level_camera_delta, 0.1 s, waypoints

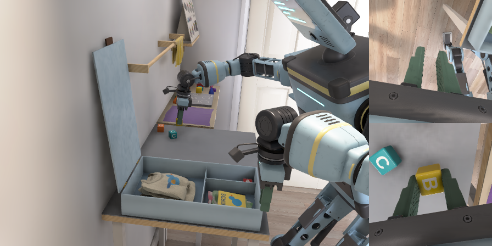R -4 586 1458, -11 99 -1, -7 0 100, 31. L 210 469 650, 0 100 0, 15 0 99, 18. Base. Camera 648, 1 38 92, 100 -4 0

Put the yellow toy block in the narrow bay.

R506483487500501501491 L501500500 B500501500
